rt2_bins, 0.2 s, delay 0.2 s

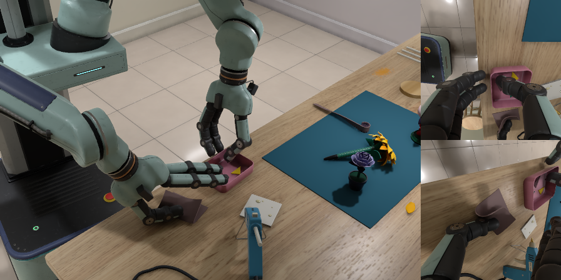R 773 81 11, 11 50 -86, 13 85 52, 93, tips 0 5 166, 15 122 159, -15 120 161. L 676 263 32, 8 -18 -98, 97 24 3, 18, tips 0 21 177, 15 -20 178, -15 -20 178. Camera 1375 -238 745, -65 43 -62, 55 84 1

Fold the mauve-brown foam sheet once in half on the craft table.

0 128 128 128 128 128 128 97 128 128 128 128 128 128 128 128 128 128 128 128 128 128 128 231 128 125 128 128 131 129 128 131 129
